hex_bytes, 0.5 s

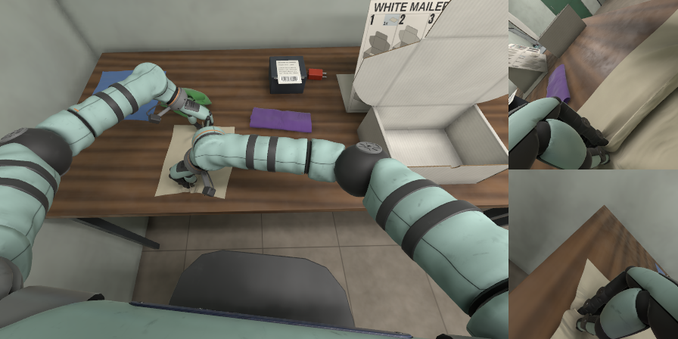R -189 553 251, 0 100 1, -99 0 12, 0, tips 13 32 105, 19 42 105, 3 39 105. L -166 553 441, 1 100 0, -100 1 1, 0, tips 11 -31 104, 18 -40 105, 4 -40 105. Base. Head 6 54. Camera 565, -1 88 47, 100 1 0

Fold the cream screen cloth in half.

7F57DB6417ED8107AFFFF8008008008008008008008008007FD81364680380988FFFF800800800800800800800800800800800800800800
